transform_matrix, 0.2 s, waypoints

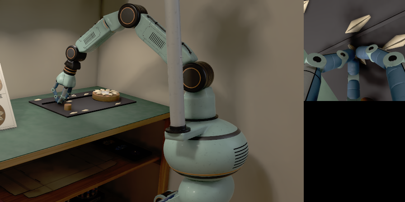R 616 166 24, 27 16 -95, -82 -48 -31, 5, tips 0 -8 145, 11 5 146, -11 5 146. Base. Camera -804 1252 518, 60 -76 -25, -77 -63 9
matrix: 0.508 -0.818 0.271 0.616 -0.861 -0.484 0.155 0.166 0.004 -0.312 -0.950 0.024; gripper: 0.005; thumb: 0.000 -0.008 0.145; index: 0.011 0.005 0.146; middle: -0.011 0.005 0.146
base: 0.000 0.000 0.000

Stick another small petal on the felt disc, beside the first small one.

matrix: 0.516 -0.813 0.269 0.616 -0.857 -0.491 0.158 0.167 0.003 -0.312 -0.950 0.027; gripper: 0.000; thumb: 0.000 -0.007 0.145; index: 0.007 0.003 0.144; middle: -0.006 0.004 0.144
